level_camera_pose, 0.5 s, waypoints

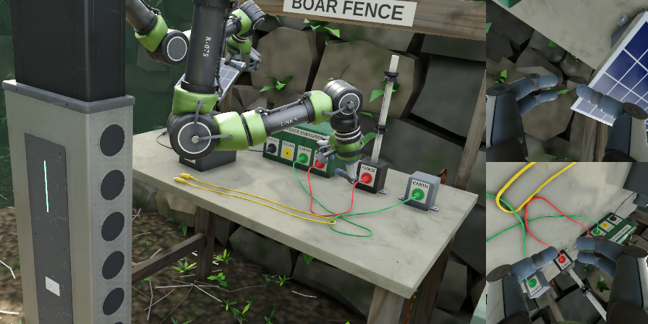R 272 408 1120, -6 73 68, -60 -57 57, 25, tips 0 -21 129, 12 20 131, -12 21 131. L 36 270 1717, 31 82 48, -95 23 21, 25, tips 0 22 129, 12 -21 131, -12 -20 131. Base. Camera 552, 3 35 94, 100 -9 0
R568602530494573568440443557025t500500500i500500500m500500500 L509567679531582548405523521025t500500500i500500500m500500500 B500500500

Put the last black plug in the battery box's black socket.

R567602530494574567440444557025m500501501 L508567679531581549405524521026 B462605501
